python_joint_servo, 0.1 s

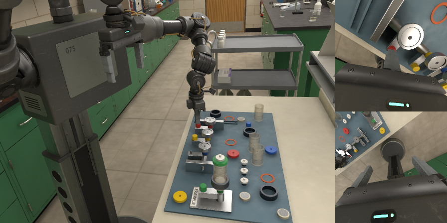R joints 136 9 -86 124 -69 42 -145, 314 -33 496, 0 0 -100, 0 -100 0, 110. L joints 71 75 -112 129 -60 -28 3, 274 426 85, 0 0 -100, 71 -71 0, 0. Torso joints 845. Camera 826 -561 738, -52 72 -46, 83 55 -9
right.servo_j([2.365, 0.149, -1.494, 2.164, -1.208, 0.740, -2.523])
right.gripper.move(0.110)
left.servo_j([1.248, 1.309, -1.956, 2.259, -1.043, -0.490, 0.048])
left.gripper.move(0.000)
torso.move(0.845)

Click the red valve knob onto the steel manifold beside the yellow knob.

right.servo_j([2.365, 0.144, -1.498, 2.156, -1.209, 0.740, -2.530])
left.servo_j([1.230, 1.304, -1.959, 2.237, -1.016, -0.494, 0.024])
